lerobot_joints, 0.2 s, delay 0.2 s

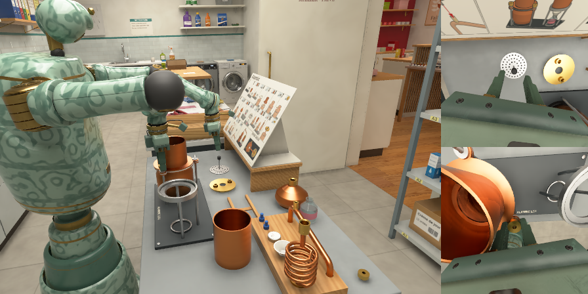R joints 105 21 -110 124 111 -85 117, 339 -57 170, 0 0 -100, 17 -99 0, 26. L joints 96 30 -110 76 109 -74 53, 592 195 121, 15 -4 -99, -26 -96 0, 40. Torso joints 321. Base. Camera 355 -977 582, 19 91 -36, 98 -22 -3
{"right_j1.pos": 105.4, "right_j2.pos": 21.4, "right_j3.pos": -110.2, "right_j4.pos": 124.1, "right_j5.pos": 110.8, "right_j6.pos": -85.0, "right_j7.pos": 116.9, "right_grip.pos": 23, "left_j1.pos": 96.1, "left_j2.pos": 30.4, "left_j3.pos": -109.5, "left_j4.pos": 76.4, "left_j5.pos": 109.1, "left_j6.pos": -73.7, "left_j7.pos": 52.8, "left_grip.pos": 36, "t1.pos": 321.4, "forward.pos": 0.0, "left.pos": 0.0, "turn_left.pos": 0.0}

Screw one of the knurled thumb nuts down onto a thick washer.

{"right_j1.pos": 103.5, "right_j2.pos": 22.0, "right_j3.pos": -108.3, "right_j4.pos": 123.9, "right_j5.pos": 111.1, "right_j6.pos": -87.5, "right_j7.pos": 106.2, "right_grip.pos": 37, "left_j1.pos": 96.1, "left_j2.pos": 30.4, "left_j3.pos": -109.5, "left_j4.pos": 76.3, "left_j5.pos": 109.1, "left_j6.pos": -73.6, "left_j7.pos": 52.7, "left_grip.pos": 36, "t1.pos": 321.7, "forward.pos": 0.0, "left.pos": 0.2, "turn_left.pos": 0.0}
